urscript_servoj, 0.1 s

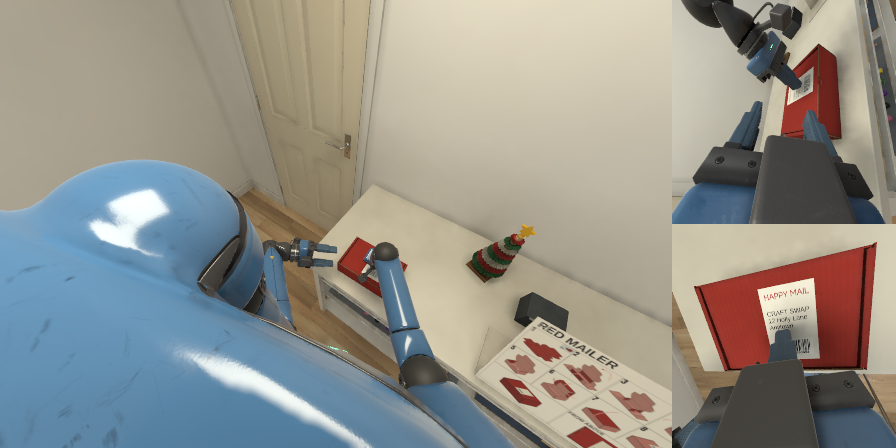R joints -43 23 68 -2 -75 41, 498 162 99, 24 17 -95, 6 -99 -16, 0. L joints 54 -5 88 -105 104 7, 400 297 169, 59 -78 -22, -37 -1 -93, 60. Torso joints 845. Base. Camera 90 45 912, 48 36 -80, 60 -80 0
servoj([-0.7516, 0.4073, 1.1931, -0.0429, -1.3009, 0.7134]) # right
rq_move(255) # right
servoj([0.9343, -0.0902, 1.5406, -1.8369, 1.8166, 0.1202]) # left
rq_move(92) # left
set_torso([0.845])
set_base([0.000, 0.000, 0.0000])

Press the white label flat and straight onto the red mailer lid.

servoj([-0.7650, 0.4143, 1.1383, -0.0606, -1.2782, 0.7358]) # right
rq_move(254) # right
servoj([0.9299, -0.0887, 1.5369, -1.8374, 1.8121, 0.1204]) # left
set_base([0.000, 0.000, 0.0002])
